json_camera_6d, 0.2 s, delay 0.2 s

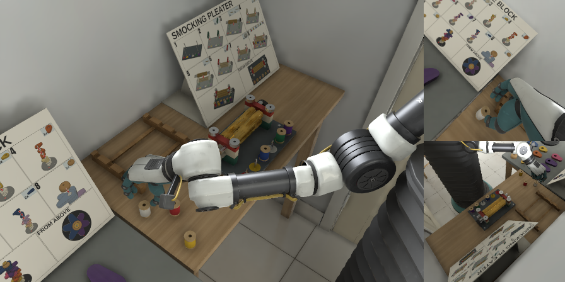R -159 129 872, -19 64 74, -91 -40 11, 40, tips 15 20 124, 24 74 126, 6 74 126, -10 40 66, -21 39 60. Base. Camera 789, 3 -70 -71
{"arm": {"position": [-0.159, 0.129, 0.872], "rotation": [-0.372, 0.650, -0.663, -0.908, -0.403, 0.115], "gripper": 0.040, "thumb": [0.015, 0.020, 0.124], "index": [0.024, 0.074, 0.126], "middle": [0.006, 0.074, 0.126], "ring": [-0.010, 0.040, 0.066], "little": [-0.021, 0.039, 0.060]}, "base": [0.000, 0.000, 0.000]}

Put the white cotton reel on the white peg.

{"arm": {"position": [-0.159, 0.135, 0.880], "rotation": [-0.372, 0.650, -0.663, -0.908, -0.403, 0.115], "gripper": 0.040, "thumb": [0.015, 0.019, 0.124], "index": [0.024, 0.074, 0.126], "middle": [0.006, 0.074, 0.125], "ring": [-0.010, 0.040, 0.065], "little": [-0.021, 0.039, 0.059]}, "base": [0.000, 0.000, 0.000]}
